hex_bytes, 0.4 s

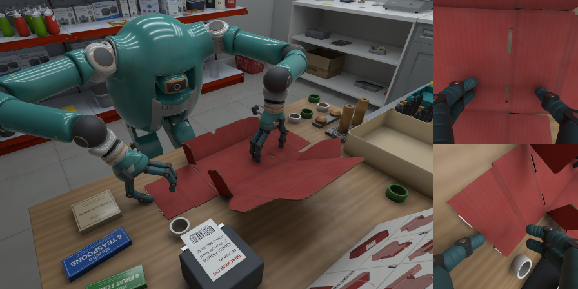R -152 506 502, 56 83 2, 83 -56 6, 59, tips 0 -39 138, 12 37 138, -12 37 138. L 160 517 698, 0 100 -2, 81 1 58, 93, tips 0 55 145, 12 -52 146, -12 -57 147. Base. Camera 1335, -1 58 82, 100 2 0

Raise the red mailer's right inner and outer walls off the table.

8378388367F781A80F8A680080D80680080080080080080080080080080080080043F800800800800800800800800800800800800
